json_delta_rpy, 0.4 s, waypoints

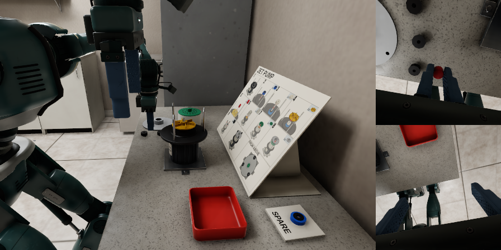R 390 -264 304, 0 1 -100, 0 -100 -1, 110. L 374 171 64, 0 0 -100, 2 -100 0, 17. Base. Camera 458 -615 404, 6 92 -40, 100 -7 0

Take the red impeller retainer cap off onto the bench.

{"right": {"position": {"x": 0.0, "y": 0.2, "z": -0.2}}, "left": {"position": {"x": -1.1, "y": 0.9, "z": -49.5}, "rotation": {"roll": 0.3, "pitch": -0.4, "yaw": 0.0}, "grip": 0.00}, "base": {"forward": 0.0, "left": -0.1, "turn_left": 0.0}}
